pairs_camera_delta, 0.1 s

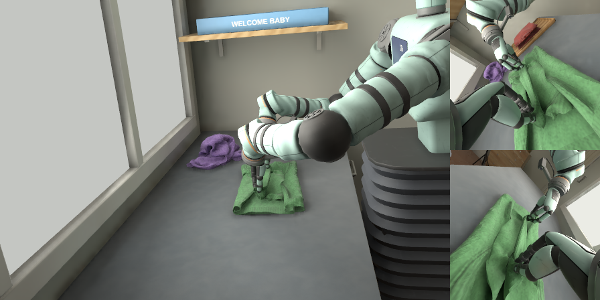R 129 50 1270, 8 94 32, -45 33 -83, 0, tips 13 28 104, 18 37 104, 3 36 105. L 94 103 1124, 8 94 33, 7 32 -94, 0, tips 12 -30 105, 19 -39 105, 4 -41 105. Base. Camera 1290, -9 -94 -32

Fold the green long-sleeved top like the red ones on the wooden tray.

R: position x=+4 y=+3 z=+0 thumb thumb_x=+2 thumb_y=+19 thumb_z=-7 index index_x=-3 index_y=-12 index_z=-6 middle middle_x=+2 middle_y=-5 middle_z=-3 | L: position x=+0 y=+6 z=+0 thumb thumb_x=+3 thumb_y=-24 thumb_z=-10 index index_x=-3 index_y=+13 index_z=-6 middle middle_x=+0 middle_y=+6 middle_z=-3 | base forward=+0 left=+0 turn_left=+0.0
